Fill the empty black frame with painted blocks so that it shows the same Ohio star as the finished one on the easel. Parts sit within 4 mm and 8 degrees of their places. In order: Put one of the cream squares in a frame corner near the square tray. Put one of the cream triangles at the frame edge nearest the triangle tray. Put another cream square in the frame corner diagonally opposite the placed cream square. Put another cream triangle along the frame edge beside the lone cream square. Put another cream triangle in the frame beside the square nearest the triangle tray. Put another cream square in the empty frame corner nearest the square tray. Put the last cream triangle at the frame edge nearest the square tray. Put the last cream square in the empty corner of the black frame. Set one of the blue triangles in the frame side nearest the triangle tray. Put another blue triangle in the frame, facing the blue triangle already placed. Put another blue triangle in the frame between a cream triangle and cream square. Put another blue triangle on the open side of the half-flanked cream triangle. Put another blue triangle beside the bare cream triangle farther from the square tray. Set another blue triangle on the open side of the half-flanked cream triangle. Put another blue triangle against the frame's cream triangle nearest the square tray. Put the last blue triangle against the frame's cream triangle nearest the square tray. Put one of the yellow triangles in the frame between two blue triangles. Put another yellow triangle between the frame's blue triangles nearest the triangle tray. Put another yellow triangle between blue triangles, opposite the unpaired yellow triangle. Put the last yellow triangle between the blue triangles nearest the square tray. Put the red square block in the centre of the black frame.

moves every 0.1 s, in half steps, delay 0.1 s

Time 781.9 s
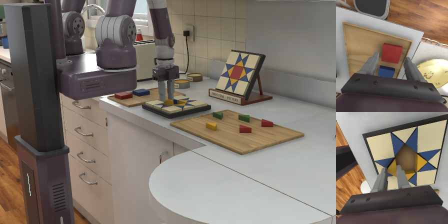C516 R494615692499600500583501555028e482497662 L446613750501600499439501580070e435489734

R496510495
hold
R498500496500500500510
R498500499500500500508
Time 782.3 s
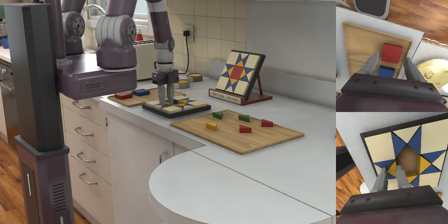C516 R494617692500600500583500555028e482498663 L446613750500600499439501580070e435489734

hold
R499498497
hold
hold
hold
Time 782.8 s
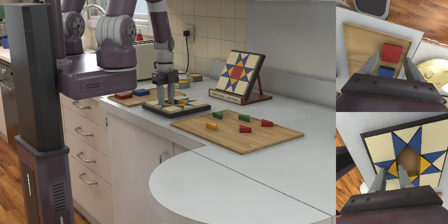C516 R494617692500600500583501555036e482498663 L446613750500600499439501580070e435489734

R505486489500500500505
R513472477
R524464458
R536466437
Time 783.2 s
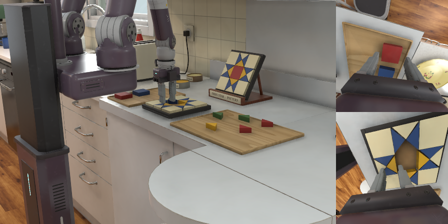C516 R497613688500600500583500555036e483494659 L446613750501600499439501580070e435489734

R550476416
R562486399500502500500
R567492391
R569496389498502499500
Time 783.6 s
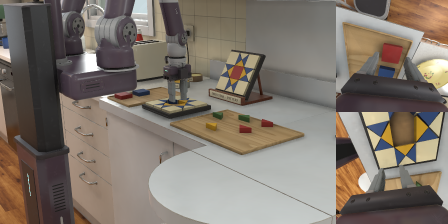C516 R509609669499600501584500554041e492488646 L446613750501600499439501580070e435489734

R567498388
R566500390498502499500
R566500390
R565502392
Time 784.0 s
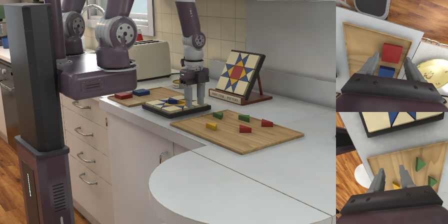C516 R524609646499600501585500553041e501487632 L446613750501600499439501580070e435489734

R557506406498502496500
R544514426
R529518450
R519518469
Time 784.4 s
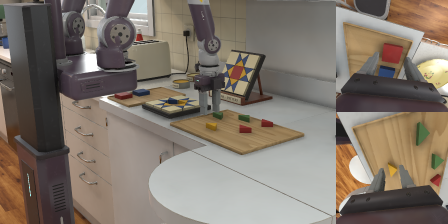C516 R533612630500600501585499552041e508490622 L446613750500600499439501580070e435489734

R509512484
R502506494
hold
R498500499500500500500
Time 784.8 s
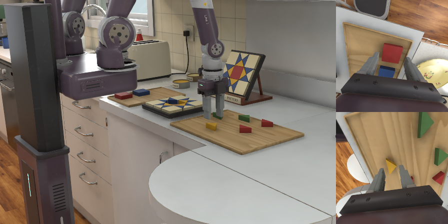C516 R535614629501600500585499552041e510491622 L446613750500600499439501580070e435489734

hold
hold
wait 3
R497498501
hold
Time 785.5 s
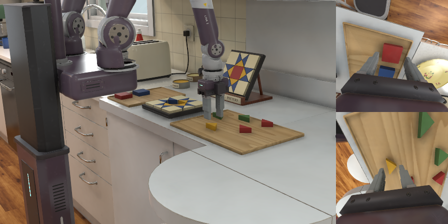C516 R535614629501600500585499552041e510491622 L446613750500600499439501580070e435489734

hold
hold
R498512499
R497524501
R499526502
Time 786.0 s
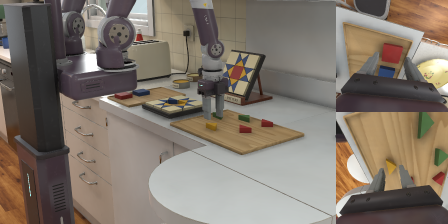C516 R534616629500600500585500552041e511494622 L446613750500600499439501580070e435489734

R498522499
R498514499
R498508499
hold
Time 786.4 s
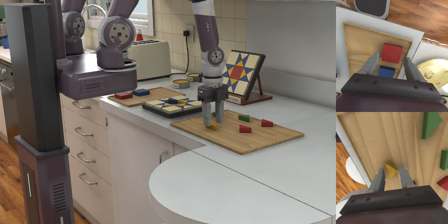C516 R535620629500600500585500553041e513496623 L446613750500600499439501580070e435489734

hold
R498498499500500500483
hold
hold
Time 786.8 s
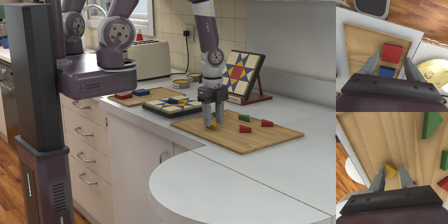C516 R535620629501600500585500553027e513497623 L446613750500600499439501580070e435489734

hold
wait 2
R498486499
R497470501500498500500
R494458508500494500500
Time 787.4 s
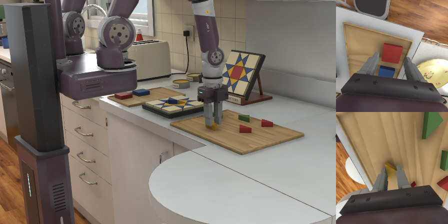C516 R535618629501600500585500553027e512494623 L446613750500600499439501580070e435489734

R488454518500488500500
R480458540500476500500
R469466559499464502500
R460480584501452503500
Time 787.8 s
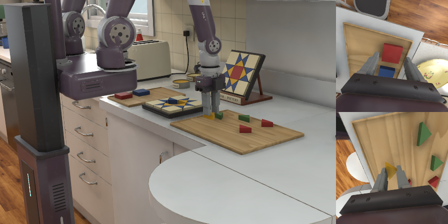C516 R532610635501600500577499563027e505487627 L446613750500600499439501580070e435489734

R450492601502440501500
R446500611502434501500
R445500612502434501500
R445500612503434502500
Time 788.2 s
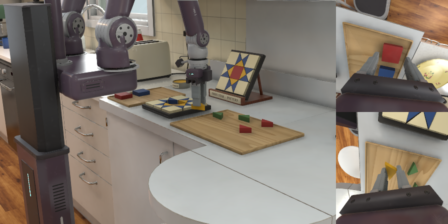C516 R521608657501600499544501590027e497487641 L446613750500600499439501580070e435489734

R445500612503434502500
R446500611501434503500
R444500610501434503500
R445500612503432502500
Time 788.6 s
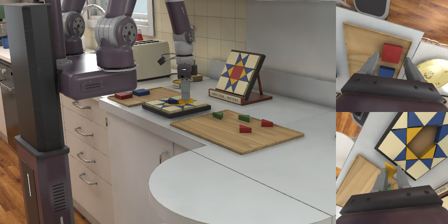C516 R510608680501600498497502600027e489491654 L446613750500600499439501580070e435489734

R447500609503434502500
R453502594503444502500
R462506573503456502500
R476514549502470501500
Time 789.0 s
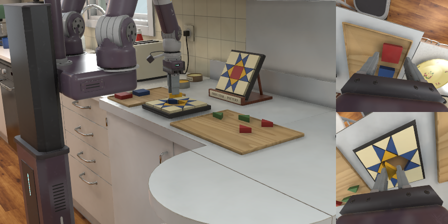C516 R499608701500600499455501589027e483496664 L446613750500600499439501580070e435489734

R485518529502482501500
R494514513502492501500
hold
hold
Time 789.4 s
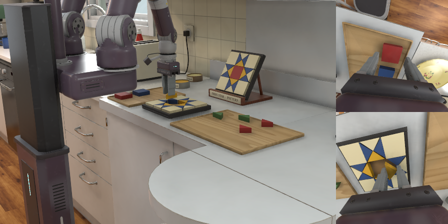C516 R497612707499600500445500583027e482499667 L446613750500600499439501580070e435489734

hold
hold
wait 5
R501500496
hold
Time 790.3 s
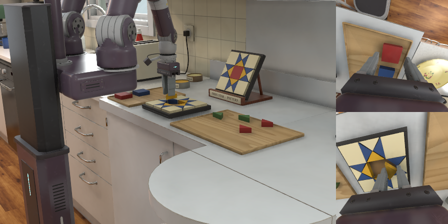C516 R497612707499600500445500584027e482499667 L446613750500600499439501580070e435489734

hold
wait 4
R498504499
R498512499 L499500497
R498518499 L501512496
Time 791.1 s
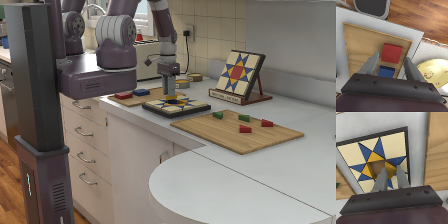C516 R497613707499600500445500584027e482501668 L446613750500600499439501580070e435490734

R499522497 L502522494500502500500
R498518499 L502526497
R499510502 L501520498
L499514497
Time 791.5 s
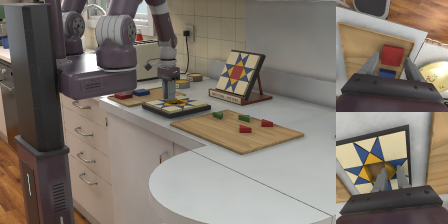C516 R497617708499600500445500584027e482504669 L446619750500600499440501580070e437494736

R498500499 L499506497
L498502496
hold
hold
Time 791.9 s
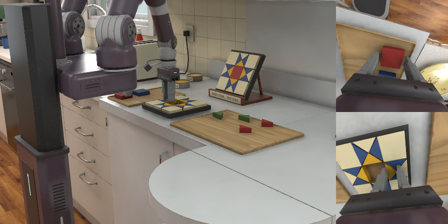C516 R496617708499600500445500584027e482504669 L446620750500600499440501580070e438495737

R499498497500500500510 L501498498500500500483
R499498497500498500508
L499498497
hold
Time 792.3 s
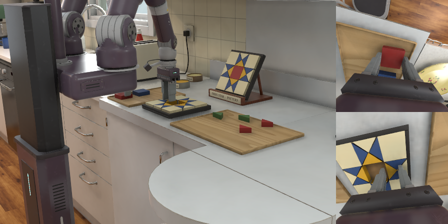C516 R496617708499600500444500583035e482504669 L446620750500600499440501580057e438495737

hold
hold
R503484488501502498540 L499484497
R509472477501502498540 L501470496
R517466461500500500540 L507458490
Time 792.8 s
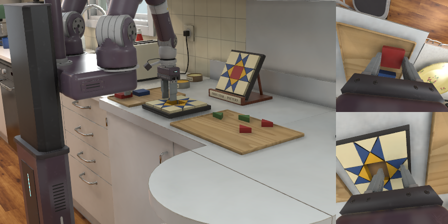C516 R497615706500600500445500584076e483501667 L446617750501600499440501580057e437492735

R524468444500500500518 L516452480
R534474422500500500500 L535454466
R543480406 L554464450500502500500
R547474399 L575480433
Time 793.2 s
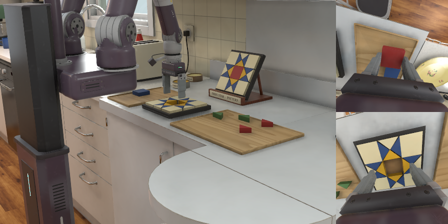C516 R504609691500600501445499583094e487493658 L453608743500600500441500580057e439485727

R547464399 L589492416500504500500
R546462398 L597498409
R546462398 L598498407
R543462398 L595500407498502496500
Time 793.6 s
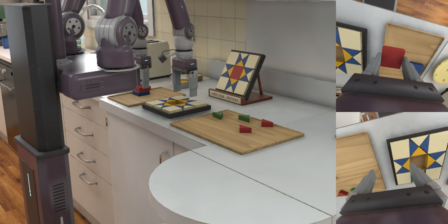C516 R515602671500600501445499583094e491484644 L472607726499600501442499581057e452485713

R545464400 L595500407498504496500
R545468400 L597500409
R546470398 L595500410498504499500
R546472398 L580502422
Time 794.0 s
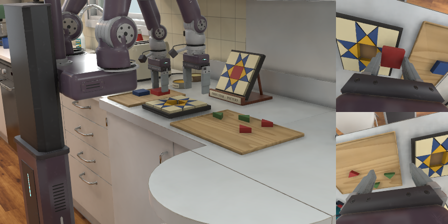C516 R524595650500600501445499583094e494478629 L492608708500600501444499583057e462489699

R545474402e501490442 L562506438e521514476
R537478418497500498500e502492455 L542512461
R528484434e507494468 L524518475498502499500
R519490458e509496480 L510514490
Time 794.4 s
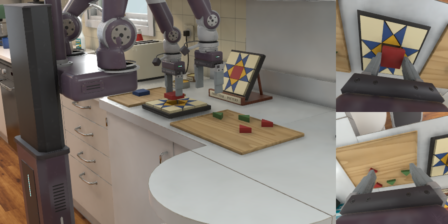C516 R533591632501600501445500583094e495476619 L503610698500600500445499583057e468493693

R513496475e505500489 L501508498
R505496489e503500495
R499498494e501500498
Re500500500
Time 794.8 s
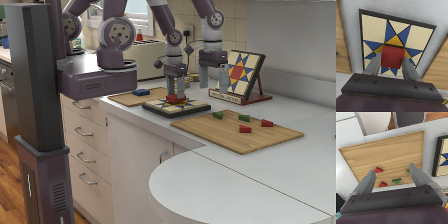C516 R535590628501600500445500583094e495476618 L503611698500600500445500584057e468494693

hold
hold
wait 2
R497498505 L496498502
hold
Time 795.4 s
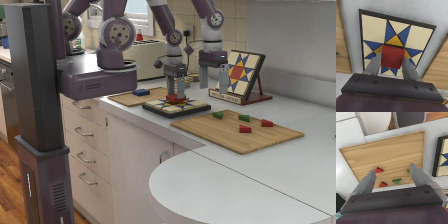C516 R535590629501600500445501583094e495476618 L503611698500600500445500584057e468494693

L496498502
hold
hold
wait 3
L497506501
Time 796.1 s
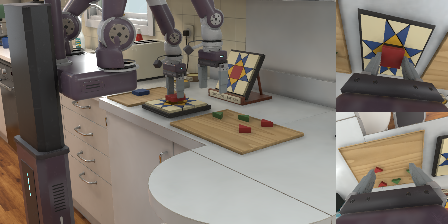C516 R535590629501600500445501583094e495476618 L503611698500600500445500584057e468494693

L497514501
L497522501
L497524501
L497518501
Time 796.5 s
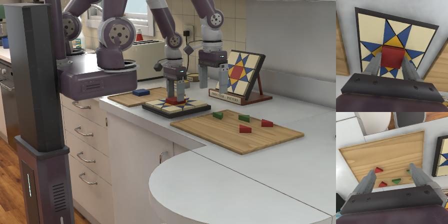C516 R535590629501600500445501583094e495476618 L503615698500600500445500584057e470498694

L497508501
L498502499
L498500499500500500510
L497500501500500500508
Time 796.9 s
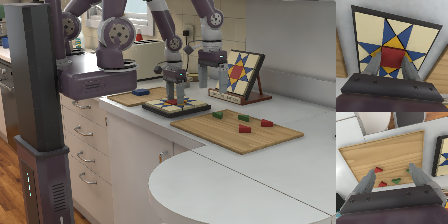C516 R535590629501600500445501583094e495476618 L503617698500600500445500584058e471499694

hold
hold
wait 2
L492484504500500500529
L484470513
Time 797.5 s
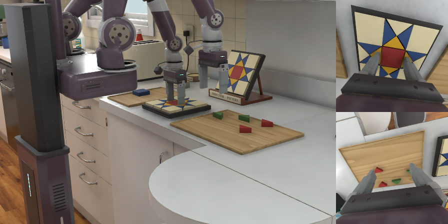C516 R535590629501600500445501583094e495476618 L503617698500600500445500584066e470498694

L470464526
L456466536
L441464551
L430460563
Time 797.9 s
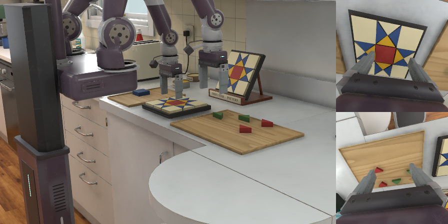C516 R535590629501600500445501583094e495476618 L496610704500600500445500584094e463490699

L425454567
L422450568
L422450568
L422452568
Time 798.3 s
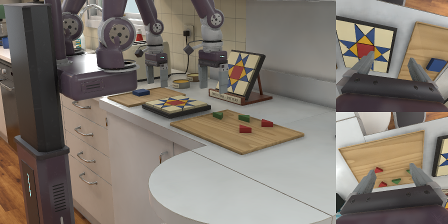C516 R535590629501600500445501583094e495476618 L480600718501600499445501584094e450480707

L422456568
L425462567
L436470558
L448480544
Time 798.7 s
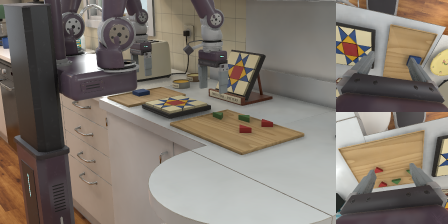C516 R535590629501600500445501583094e495476618 L465592732501600499445501584094e437474712

R498498499 L464488531
L476494517
L487496508
hold
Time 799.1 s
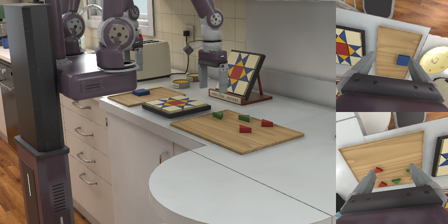C516 R535590629501600500445501583094e495476618 L459590737500600499445501584094e434473713

hold
hold
hold
hold
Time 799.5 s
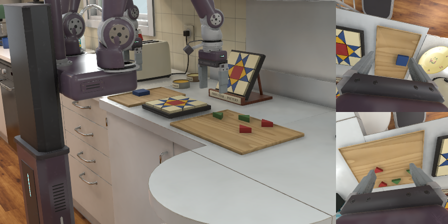C516 R535590629501600500445501583094e495476618 L459590737500600500445500584094e434473713

L499500497
hold
hold
L497498498
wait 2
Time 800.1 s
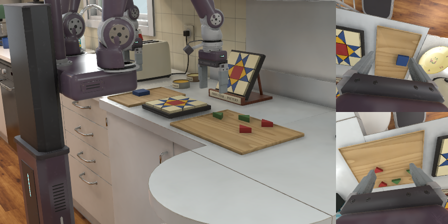C516 R535590629501600500445501583094e495476618 L459590737500600500445500584094e434473713

hold
hold
hold
hold
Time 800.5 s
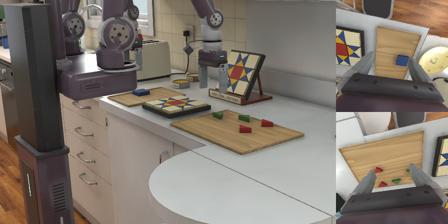C516 R535590629501600500445501583094e495476618 L459590737500600500445500584094e434473713

hold
hold
hold
hold
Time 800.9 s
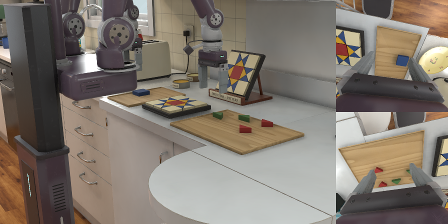C516 R535590629501600500445501583094e495476618 L459590737500600500445500584094e434473713

done
